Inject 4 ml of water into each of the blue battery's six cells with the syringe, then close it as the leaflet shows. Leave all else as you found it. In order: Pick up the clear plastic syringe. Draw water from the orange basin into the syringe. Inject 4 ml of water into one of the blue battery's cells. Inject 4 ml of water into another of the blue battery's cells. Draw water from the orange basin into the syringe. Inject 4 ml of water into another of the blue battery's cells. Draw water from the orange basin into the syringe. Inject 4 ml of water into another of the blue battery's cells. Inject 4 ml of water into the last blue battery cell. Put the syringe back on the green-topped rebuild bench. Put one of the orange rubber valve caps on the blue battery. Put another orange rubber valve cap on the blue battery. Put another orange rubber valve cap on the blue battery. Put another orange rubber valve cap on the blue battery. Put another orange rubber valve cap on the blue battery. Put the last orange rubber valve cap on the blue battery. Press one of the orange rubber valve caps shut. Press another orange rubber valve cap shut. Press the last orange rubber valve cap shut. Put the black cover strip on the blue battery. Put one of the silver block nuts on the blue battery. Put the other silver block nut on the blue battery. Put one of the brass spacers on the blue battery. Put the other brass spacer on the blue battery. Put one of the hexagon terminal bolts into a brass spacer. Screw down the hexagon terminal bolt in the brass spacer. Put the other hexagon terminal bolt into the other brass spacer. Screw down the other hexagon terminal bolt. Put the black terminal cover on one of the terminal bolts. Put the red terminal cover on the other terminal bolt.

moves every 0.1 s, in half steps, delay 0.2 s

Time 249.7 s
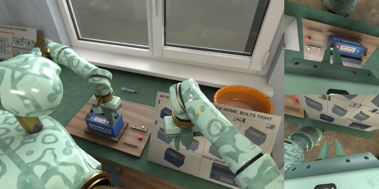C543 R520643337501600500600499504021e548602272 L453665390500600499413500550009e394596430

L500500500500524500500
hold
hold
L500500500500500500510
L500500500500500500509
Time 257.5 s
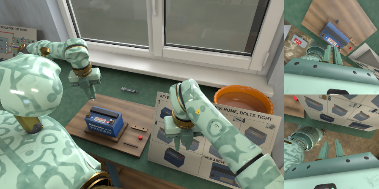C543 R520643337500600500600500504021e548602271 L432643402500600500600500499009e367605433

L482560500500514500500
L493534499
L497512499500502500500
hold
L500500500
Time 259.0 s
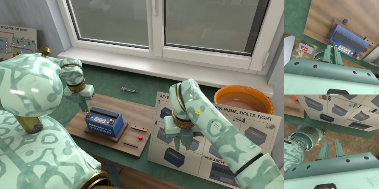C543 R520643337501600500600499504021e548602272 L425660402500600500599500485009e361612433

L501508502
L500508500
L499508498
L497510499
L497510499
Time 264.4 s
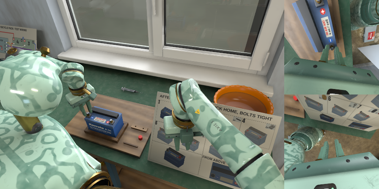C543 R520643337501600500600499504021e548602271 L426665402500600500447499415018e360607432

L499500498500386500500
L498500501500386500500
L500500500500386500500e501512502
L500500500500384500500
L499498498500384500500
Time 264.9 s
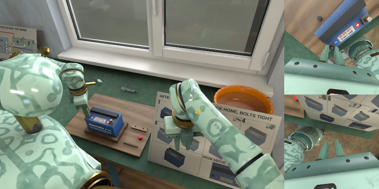C543 R520643337501600500600499504021e548602271 L425665402500600500541500409018e360611433

L499498498500386500500
L499500498500386500500
L500500500500386500500
L500500500500386500500
L500500500500386500500
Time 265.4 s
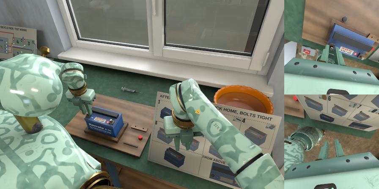C543 R520643337501600500600499504021e548602271 L425664402500600500600500506018e360617433

L499500498500386500500
L499498498501390502482e505514502
L499498498501426502500
L500500500500470500500
hold
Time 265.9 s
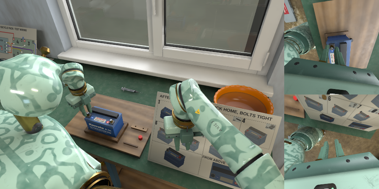C543 R520643337501600500600499504021e548602271 L425664402499600500555500583010e362621434

L500500500500504500500
L500500500500540500500
L500502500500586500500
L500502500500610500500
L500502500500614500500
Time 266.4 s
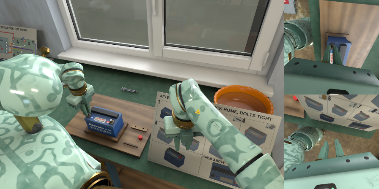C543 R520643337501600500600499504021e548602271 L425664402499600500567501574009e361620433

L500502500500614500500
L500502500500614500500
L500502500500616500500
L500502500500616500500
L500502500500614500500
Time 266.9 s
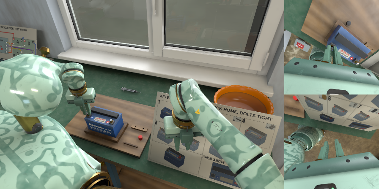C543 R520643337501600500600499504021e548602272 L425664402499600500594501465009e361614433

L500502500500614500500
L500502500500614500500e495476498
L500502500500614500500
L500502500500616500500
L500502500500616500500
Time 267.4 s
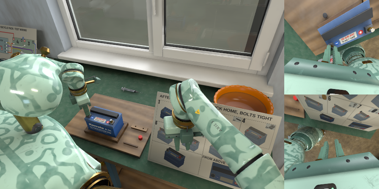C543 R520643337501600500600499504021e548602271 L425665402499600500524500403009e360609433

L500502500500614500500
L500502500500614500500
L500502500500616500500
L500502500500616500500
L500502500500614500500
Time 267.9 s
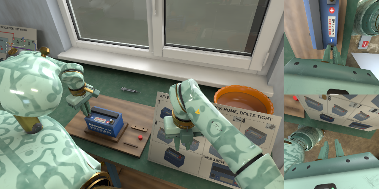C543 R520643337501600500600499504021e548602271 L425665402500600500424500434009e360605432

L500500500500614500500
L500500500501614502500e501478497
L500500500501614502500
L500500500500614500500
L500500500500612500500
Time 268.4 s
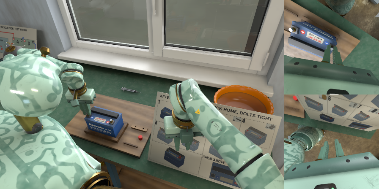C543 R520643337501600500600499504021e548602272 L425665402500600500412500547009e360601431

L500500500500576500500
L500500500500530500500
hold
hold
L500500500500500500510
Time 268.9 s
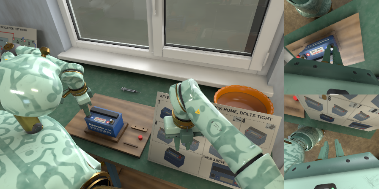C543 R520643337501600500600499504021e548602271 L425665402500600500450500587009e360599431

L500500500500500500509
hold
hold
L499500498500482500500
L499500498500440500500
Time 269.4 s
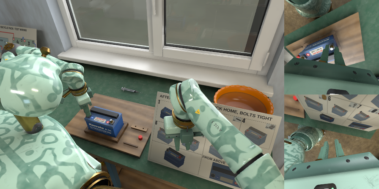C543 R520643337501600500600499504021e548602271 L426665402500600500450500587018e360599431

L500498500500404500500
L500498500500392500500
L499500498500390500500e501508502
L499500498500390500500
L500500500500390500500
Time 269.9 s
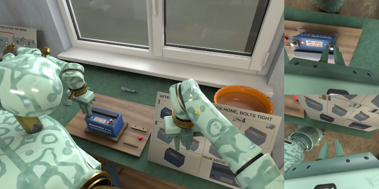C543 R520643337501600500600499504021e548602272 L426665402500600500405500532018e360602431

L498500501500390500500
L499498498502390499500
L499498498502390499500
L499500498500390500500
L500500500500390500500
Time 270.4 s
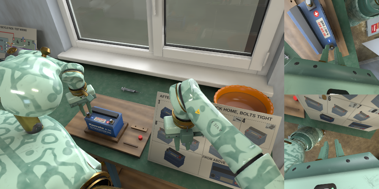C543 R520643337501600500600499504021e548602272 L425665402500600500425500434018e360606432

L500500500500390500500
L500500500500390500500e496508502
L497500499502392499500
L499498498502392499500
L500498500500390500500
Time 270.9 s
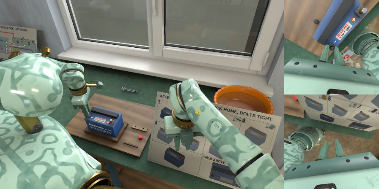C543 R520643337501600500600499504021e548602271 L425665402499600500530500405018e360610433

L500500500500390500500
L499500498500390500500
L499500498500390500500
L499500498500408500482
L500500500500450500500
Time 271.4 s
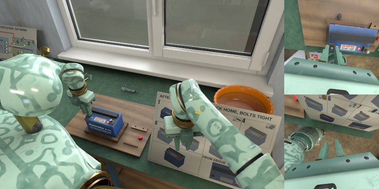C543 R520643337501600500600499504021e548602271 L425665402500600500595500468018e360615433

hold
hold
L500500500500520500500
L500500500500564500500
L500500500500600500500
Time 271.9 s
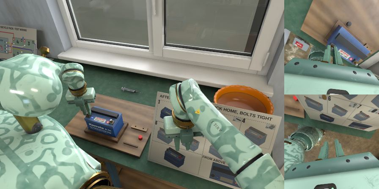C543 R520643337501600500600499504021e548602271 L425665402500600500600500495009e360616433

L500500500502612499500
L500500500502614499500
L500500500500614500500
L500500500500614500500e495476498
L500500500500614500500
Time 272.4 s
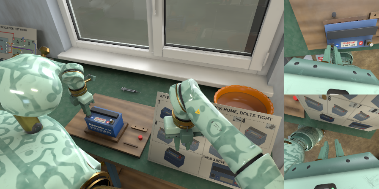C543 R520643337501600500600499504021e548602271 L425665402500600500557500418009e360611433

L500500500500614500500
L500500500500614500500
L500500500500614500500
L500498500500614500500
L500498500500616500500
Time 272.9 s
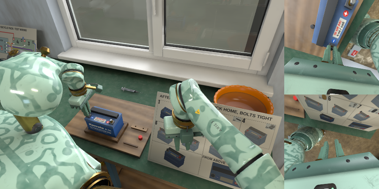C543 R520643337501600500600499504021e548602271 L425665402500600500453500412009e360606432

L500498500500614500500
L500498500500614500500
L500498500500614500500e498478496
L500498500500614500500
L500498500500614500500
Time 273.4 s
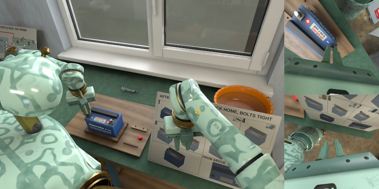C543 R520643337501600500600499504021e548602272 L425665402500600500400500501009e360602432

L500498500500608500500
L500498500500590500500
L500498500502564499500
L500498500502532499500
hold
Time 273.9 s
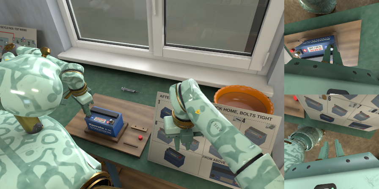C543 R520643337501600500600499504021e548602272 L425665402500600500443500582009e360599431

hold
L500498500500500500510
L500498500500500500509
L500498500500496500500
L499500498500462500500
